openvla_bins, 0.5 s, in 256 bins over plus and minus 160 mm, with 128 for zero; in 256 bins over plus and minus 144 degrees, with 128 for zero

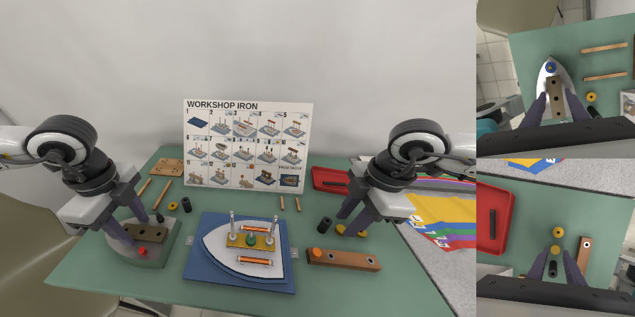R 286 173 421, 0 78 63, -11 63 -77, 38. L -254 176 394, -1 78 62, 11 -62 78, 50. Base. Camera 444, 0 -78 -63

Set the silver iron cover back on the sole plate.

128 128 128 128 128 128 75 128 133 132 128 128 128 19 128 128 128
